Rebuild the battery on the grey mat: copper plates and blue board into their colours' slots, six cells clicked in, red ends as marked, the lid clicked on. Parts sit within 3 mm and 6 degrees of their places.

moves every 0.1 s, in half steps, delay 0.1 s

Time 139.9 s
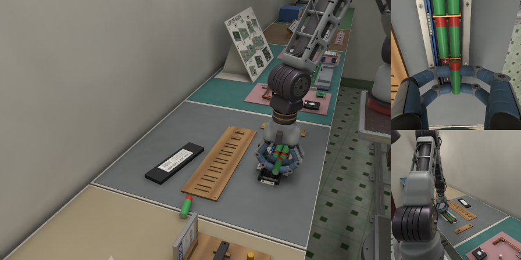C529 R549642440500600500590500457012t519485630i518514630m482514630r482486630e596502468

R497506494492502505500
R498510496492500505500
R498510500494500505500
R500508504496500502500
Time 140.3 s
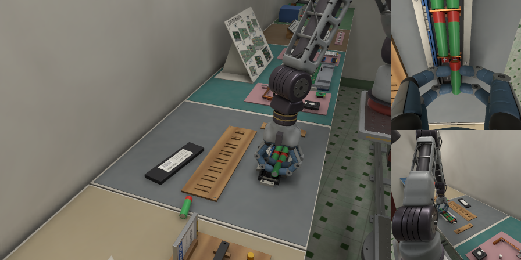C529 R549643439498600496590500457012t519485630i518514630m482514630r482486630e596502468

R505504506
R502504502504500498500
R500506500508500495500
R498508498508500497500
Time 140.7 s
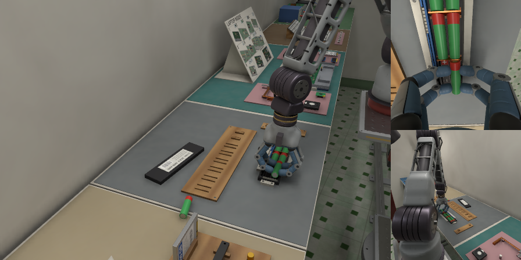C529 R549645440498600496590500457012t519485630i518514630m482514630r482486630e596502468

R500508500
R500504500502500500500
R500502500
hold
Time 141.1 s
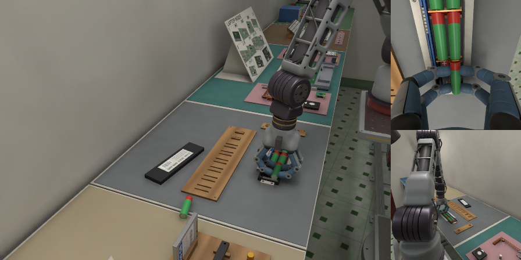C529 R549646440499600499590501457012t519485630i518514630m482514630r482486630e595504467

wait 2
Rt500503498i500494497m500494497r500507497
Rt500499500i500499500m500499500r500501500
Ri500501500m500501500r500499500
Rt500499500
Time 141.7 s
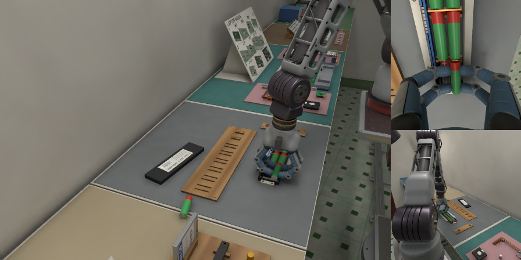C529 R549646440499600499590501457013t519484630i518514631m482514631r482485631e594504466

Rt500499500i500501500m500501500r500499500
Rt500498500i500503500m500502500r500498500
hold
Rt500499500m500502500
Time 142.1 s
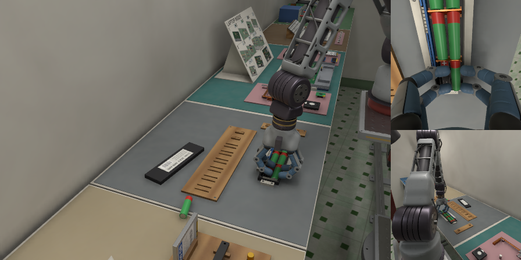C529 R549646440499600499590501457017t519483630i518516631m482516631r482484631e595504466

hold
R500498500
R500496500
R500492502
R500492502t500504500i500496500m500496500r500504500
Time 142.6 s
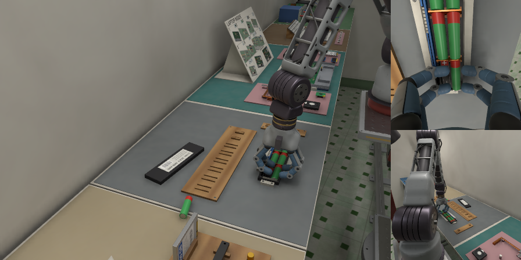C529 R549646440499600499590501457019t519482630i518517631m482517631r482483631e595504467

R500494500t500506500i500495500m500495500r500505500
Ri500495500m500495500r500505500
R500498500t500504500i500495500m500495500r500505500
Rt500503500i500495500m500495500r500505500
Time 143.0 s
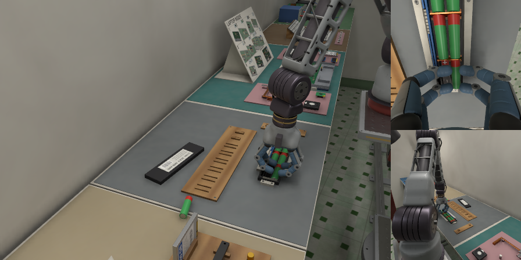C529 R549644440499600499590501457010t519488630i518513631m482513631r482487631e595503467

Rt500503500i500495500m500495500r500505500
Rt500503500i500495500m500495500r500505500
R500502500t500504500i500495500m500495500r500505500
R500506500t500504500
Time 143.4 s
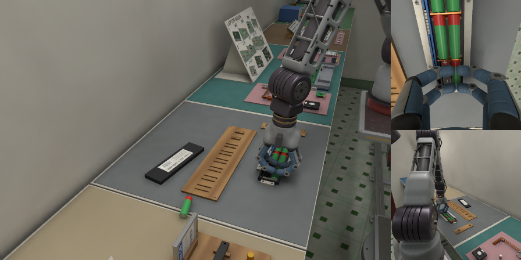C529 R549644440499600499590501457001t519491630i518508631m482508631r482493631e595503467

R500508500t500499500i500499499m500499499r500501499
R500512500t500502498i500495497m500495497r500505497
R500520500
R500524500t500506497i500491495m500490495r500510495
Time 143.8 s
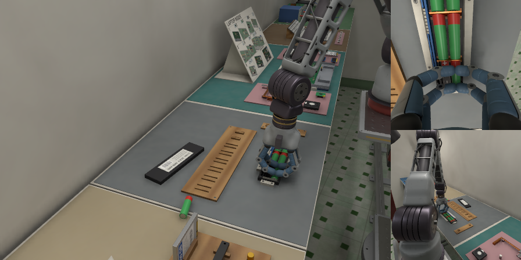C529 R549645440499600499590501457000t519492630i518506630m482506631r482494631e595504467

R502532500t500513492i500481487m500480487r500520487
R502534500t500519487i500472478m500471477r500529477
Rt500519487i500472478m500471477r500529477
hold
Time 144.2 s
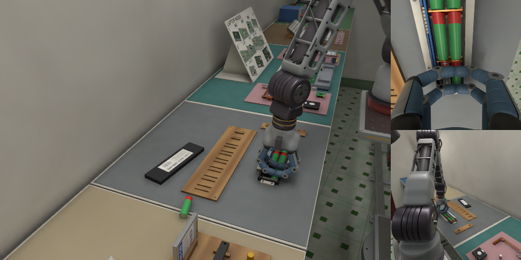C529 R549646440498600499590501457000t519494627i518505627m482506628r482495628e594504467

Ri500472479m500471478
hold
hold
hold
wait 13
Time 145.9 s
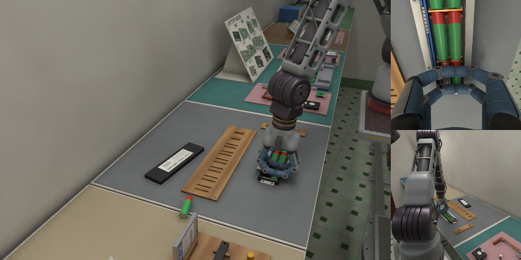C529 R549646440498600499590501457000t519494627i518505627m482506628r482495628e594504467

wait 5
R502516500
R500498500t500518489m500472479r500528478
R496474496t500510493i500482487m500481486r500519486
R483454492500498500500t500494499i500503498m500502497r500498497
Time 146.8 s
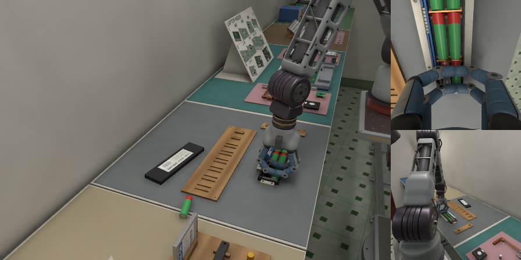C529 R549645440499600499590501457000t519494629i518504629m482505630r482495630e595504467

R455460476500496500500t500482501i500519501m500518501r500482500
R428480463500494500500t500482502i500521502m500520502r500480501
R407496451500492500500t499487502
R394498446500490500500r500492501
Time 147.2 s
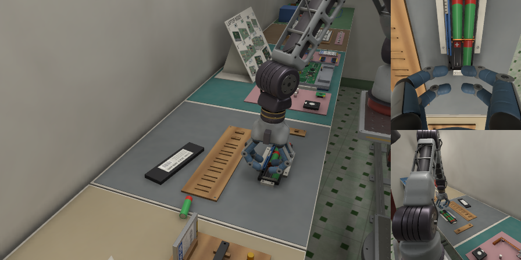C529 R538638434499600499592501460026t519478630i518520630m482520630r482480630e594504467

R388502443500490500500
R388500443500490500500
R388500443500488500500
R390500442500490502500
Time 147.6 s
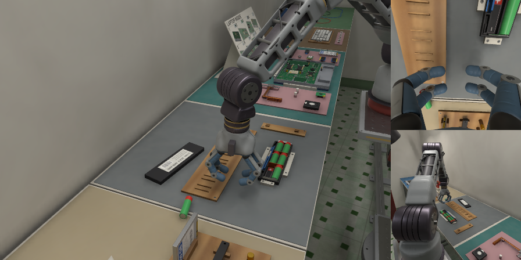C529 R514638422500600500594500467034t518475631i518525631m482525631r482475630e583519461

R401500449500492502500
R413500456498492502500
R424500461498492502500
R439500468
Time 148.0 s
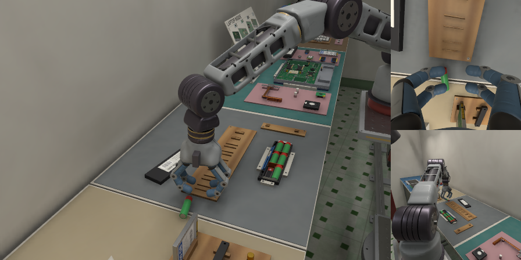C529 R494638412500600500597500474034t518475631i518525631m482525631r482475630e573542456

R455500476500496502500
R477498488
hold
hold
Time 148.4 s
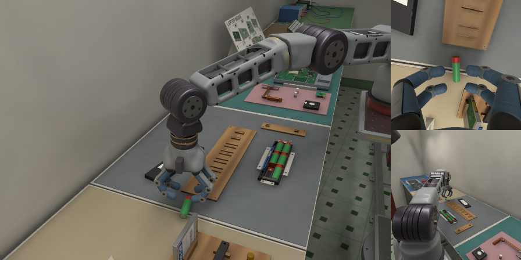C529 R487638408500600500597500476034t518475631i518525631m482525631r482475630e569563454

hold
hold
R500506498500498500500t500504500i500498500m500497500r500502500
R502514496498496500500t500506500i500495500m500495500r500505500
R502526498m500495500
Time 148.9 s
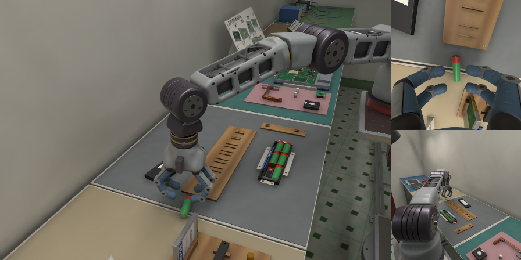C529 R487639407500600500597500477033t518476631i518524631m482525631r482475630e569563453

R500532500t500500499i500499499m500499499r500501499
R498538500t500502499i500495498m500495498r500504498
R500532500t501500500i500499500m500499500r500501500
R500522500i500497500m500497500r500502500
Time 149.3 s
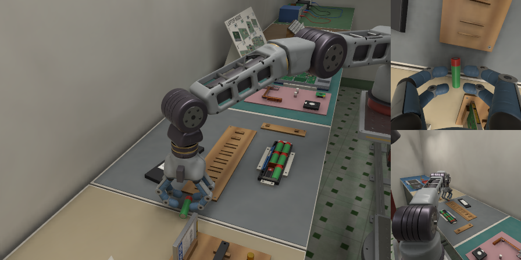C529 R487645407500600499598500478025t518480630i518520630m482520630r482479629e568566453

R500512500t500503499i500493498m500493498r500507498
Rt500500501i500501501m500501501r500500501
hold
Rt500502501i500499502m500499502r500500502
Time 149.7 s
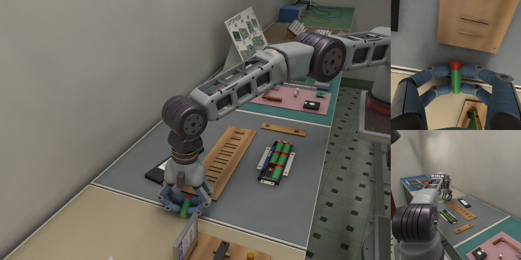C529 R487648407500600499598500478017t519482630i518515629m482515629r482484629e568568453

Rt500505500i500496501m500495501r500504501
Ri500495500m500495500
Rt500505500i500495500m500494500r500505500
Rt500499499i500499499m500498499r500501499
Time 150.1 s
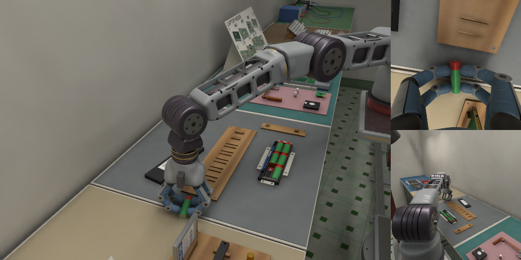C529 R487648407499600499598500478014t519485631i518515631m482514631r482485631e568568453

Rt500502498i500494497m500494497r500505497
Rt500505496i500490494m500489493r500510494
Rt500508496i500488493m500487492r500513493
hold
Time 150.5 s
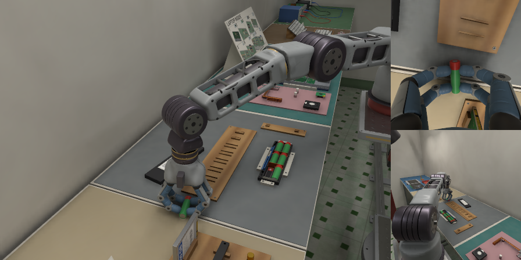C529 R487648407499600499598500478013t519485630i518513631m482513631r482485631e568568453

Rt500507496
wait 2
R500488500
R500472500
R506458503
R519456510
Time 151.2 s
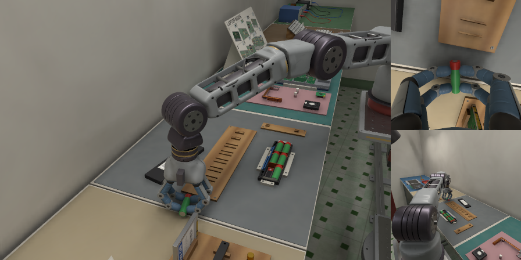C529 R487645407499600499598500478012t519485630i518514631m482513631r482485631e568566453

R536466523500504500500
R551486531502506500500
R564496538502508500500
R581498548500508498500
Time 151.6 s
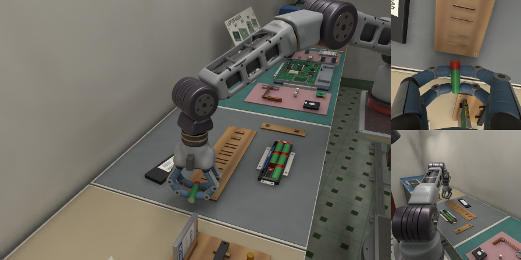C529 R494639411499600500597501476012t519485630i518514631m482513631r482485631e572545456

R596500559500510498500
R605500564500512500500
R609500566500512500500
R611500567502512498500
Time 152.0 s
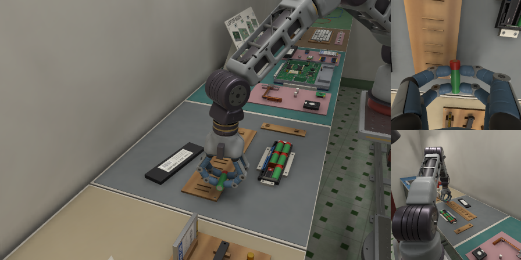C529 R513639423499600499595501468012t519485630i518514631m482513631r482485631e581522461

R609502566502512498500
R600502560502510498500
R588502554500508498500
R560506536500506498500
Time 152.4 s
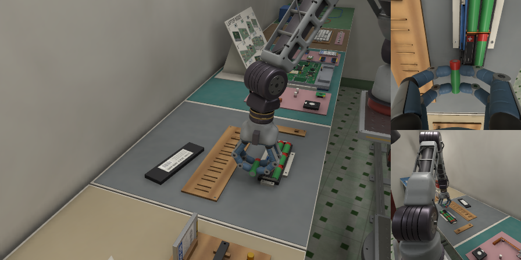C529 R535639436499600499592501460012t519485630i518514631m482513631r482485631e592506468

R532510519
R513514507502502498500
R504512502
hold
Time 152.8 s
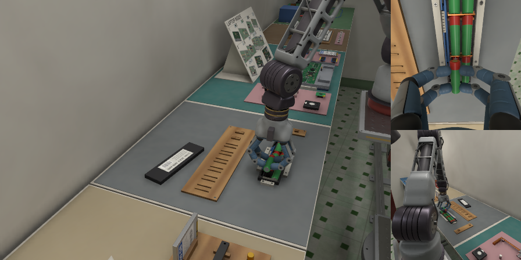C529 R544641442499600499591500458012t519485630i518514631m482513631r482485631e595502469

R500502500
hold
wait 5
R500502500500498500500
R502508500
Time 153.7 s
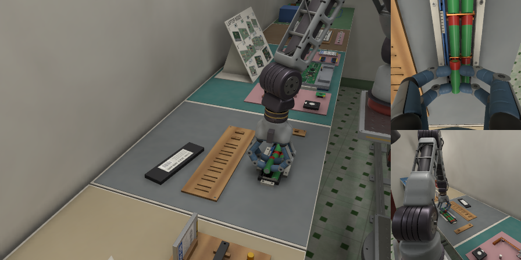C529 R544642442500600500590500457012t519485630i518514631m482513631r482485631e594503469

R502514500
R500516500
R500514500
R500508500
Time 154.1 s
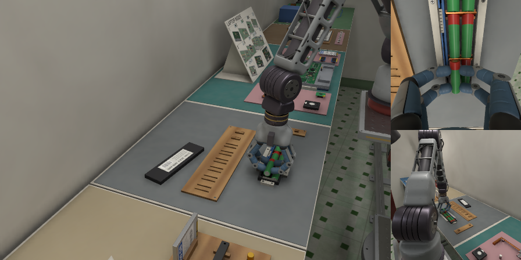C529 R545644442500600500591500458012t519485630i518514631m482513631r482485631e593504468

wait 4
Rt500503498i500494497m500493496r500507496
Rt500499500i500499500m500499500r500501500
Ri500501500m500501500r500499500
Rt500499500
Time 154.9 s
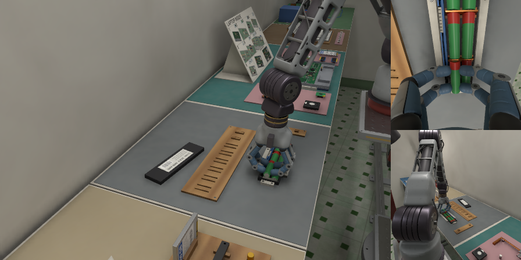C529 R545645442500600500591500458013t519485630i518513631m482513631r482485631e592505468

Rt500498500i500504500m500503500r500498500
Rm500504500r500498500
hold
hold
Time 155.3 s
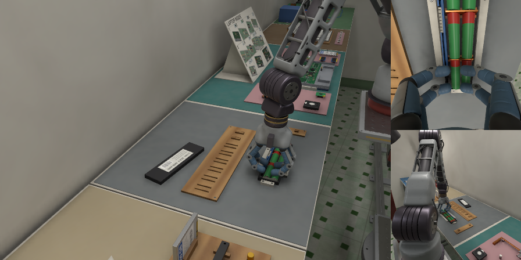C529 R545645442500600500591500458017t519483630i518516631m482515631r482483631e592505468

Rm500502500
hold
R500498500
R500496502m500501500
R498496502t500504500i500496500m500496500r500504500
Rt500505500i500495500m500495500r500505500
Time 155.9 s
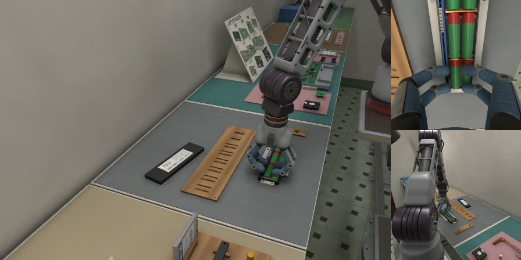C529 R545645442500600500591500458019t519482630i518517631m482518631r482483631e593505468

R500498500i500495500m500495500r500505500
Rt500503501i500495500m500495500r500505500
Rt500503501i500495500m500495500r500505500
Rt500503500i500495500m500495500r500505500
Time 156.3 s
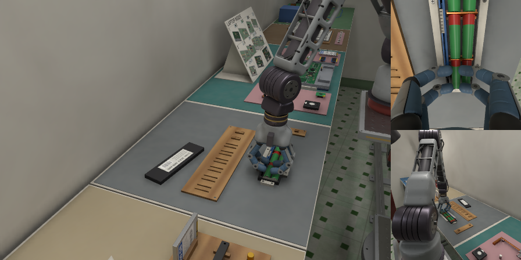C529 R544644442500600500591500458008t519488630i518512631m482513631r482488631e593504469

Rt500504500i500495500m500495500r500505500
R500502500t500504500i500495500m500495500r500505500
R500504500t500504500m500496500
R500508500t500500499i500499499m500498499r500502499
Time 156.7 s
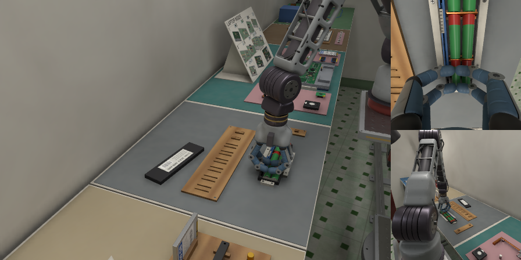C529 R544644442500600500591500458000t519492631i518506631m482507631r482493631e593504469

R500514500t500502498i500495497m500495497r500505497
R500518500
R500524500t500506497i500491495m500490495r500510495
R500532500t500513492i500480487m500480487r500520487
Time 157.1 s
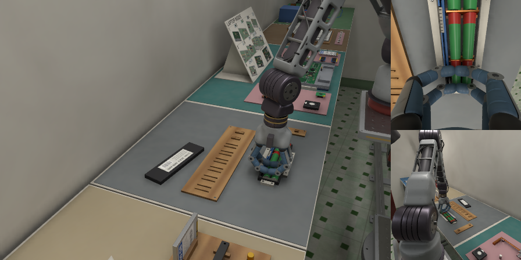C529 R544646442499600500591500458000t519492630i518505630m482506630r482494630e592505468

R502534500t500519486i500472478m500471477r500528477
Rt500520486i500472477m500470476r500529476
R502532502t500518488i500472479m500471478
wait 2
R502514500r500529477
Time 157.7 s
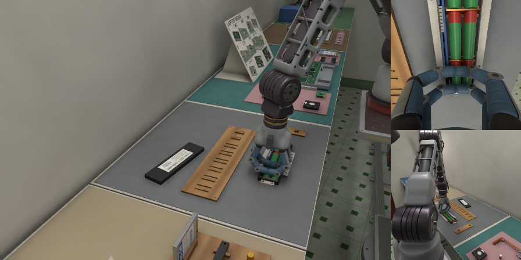C529 R544646442499600499591501458000t519494627i518505627m482506628r482495628e592506468

R502494500
R502468502t499518487i500472477
R500444502t499519485m500472475r500529474
R500452500r500529474
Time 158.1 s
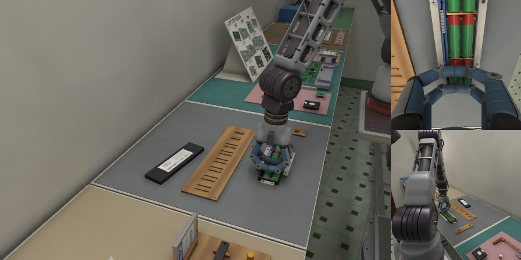C529 R544641442500600500591500458000t518494629i518504629m482505630r482495630e593504469

R500478500
R500494500
hold
hold
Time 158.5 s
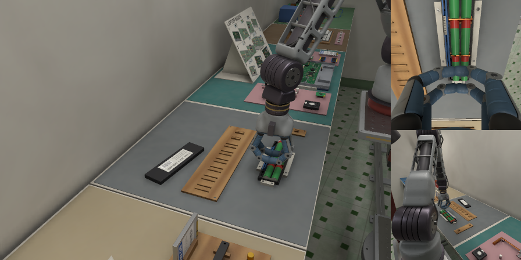C529 R544637442500600500591500458000t518495629i518504629m482505630r482495630e597500471

Rt500517486i500474477m500474477r500527476
Rt500511491i500480484m500479483r500521483
Rt500505499i500489495m500488494r500512494
Rt500484515i500512515m500511514r500489514
Rt500454521i500550522m500550521r500451521
Rt500439514i500571514m500561516r500439516
Rt501452503i500556503m500552504r500449504
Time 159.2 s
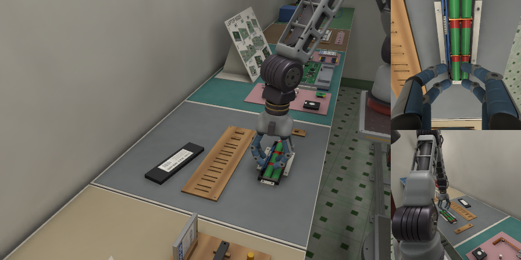C529 R544637442500600500591500458051t518464649i518531650m482532650r482469650e597500471

Rt501475497i500531494m500530495r500468495
Rt501488497i500510496m500515495
Rt500494498i500504498m500507497r500492497
R498498500t500502499i500499499m500501499r500500499
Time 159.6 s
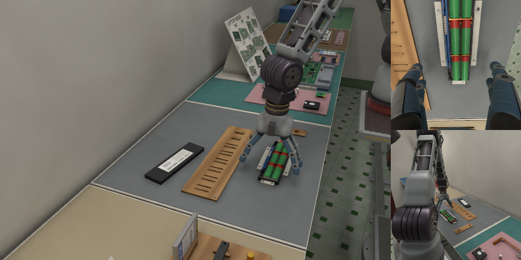C529 R544637442500600500591500458126t519426647i518575647m482574647r482426648e597500471

R484490504500502500500t500508500i500494500m500495500r500505500
R463484508500504500500t500511500i500491500m500491500r500508500
R429488515500506500500t500511499i500490499m500490499r500510499
R402496524500508500500t500509499i500490499m500489499r500509499
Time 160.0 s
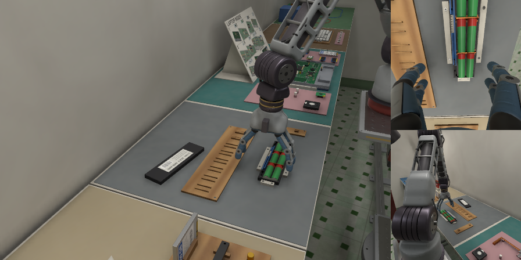C529 R539634443500600500590500456116t518435647i518567647m482567647r482432648e596500472

R384500527500510500500t500506499i500490499m500490499r500509499
R378500528500510500500t500504500i500490500m500489500r500509500
R376502528500510500500t500504500i500495500m500494500r500504500
R378500528500510502500t500505500i500494500m500495500r500505500
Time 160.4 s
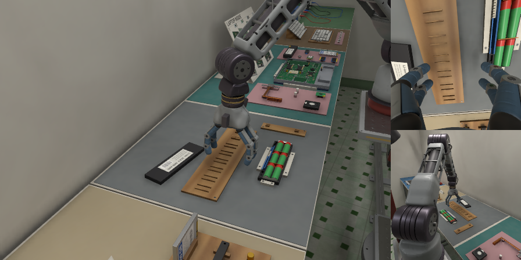C529 R514634449501600500587499450096t518443646i518555646m482554646r482444647e584510475

R378500528500510502500t500505500r500504500
R380500528500510502500t500501500r500505500
R396502524500508502500t500502500r500503500
R417500518500506502500t500501501i500494501m500494501r500505501
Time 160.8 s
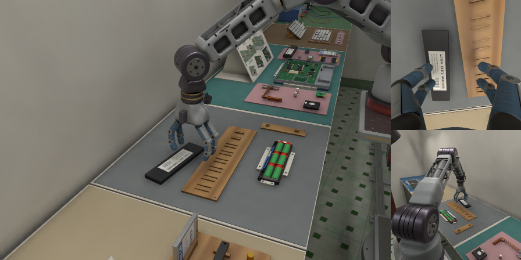C529 R489634455500600500583500444087t518448646i518551646m482551646r482449647e571527479

R449500511500504502500t500509501i500484500m500483500r500516500
R477500506t500501500i500501500m500501500r500499500
R492498501m500505500
hold
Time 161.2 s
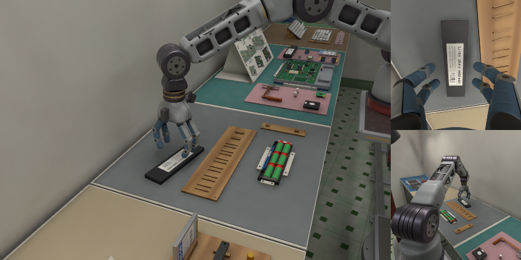C529 R479634457500600500582500442076t518452647i518544647m482544647r482455647e565538480

hold
Rr500499500
hold
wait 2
R500506500500502500500t500502500i500498500m500499500r500501500
